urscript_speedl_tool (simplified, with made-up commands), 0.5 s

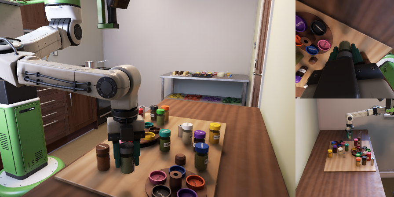R -60 298 492, 0 100 0, -98 0 -19, 41. Base. Camera 386, 0 24 97, 100 1 0

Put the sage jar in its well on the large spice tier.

speedl(in_tool([-0.182, 0.000, -0.104, 0.01, 0.00, -0.23]), a=5)
rq_move(165)
set_base([0.000, 0.000, 0.000])
